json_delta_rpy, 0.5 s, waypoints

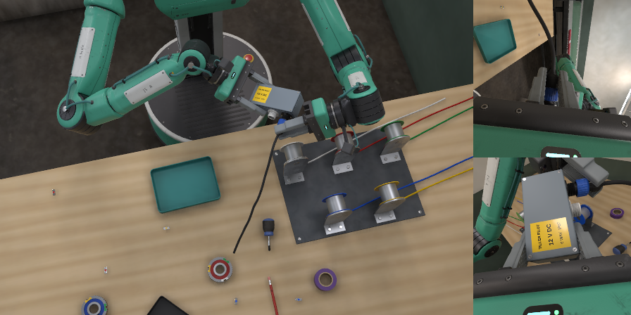R 548 54 339, 57 74 -36, 78 -62 -5, 60. L 651 62 362, -7 -93 -37, -22 -34 91, 18. Base. Camera 1112 -187 1519, -34 10 -93, 25 97 2

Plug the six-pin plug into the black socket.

{"right": {"position": {"x": 2.6, "y": -2.3, "z": 0.5}, "rotation": {"roll": 0.1, "pitch": 0.2, "yaw": -1.3}, "grip": 0.45}, "left": {"position": {"x": -3.8, "y": 5.6, "z": 0.7}, "rotation": {"roll": -1.3, "pitch": 1.0, "yaw": 0.4}, "grip": 0.00}, "base": {"forward": 0.1, "left": 0.1, "turn_left": 0.0}}
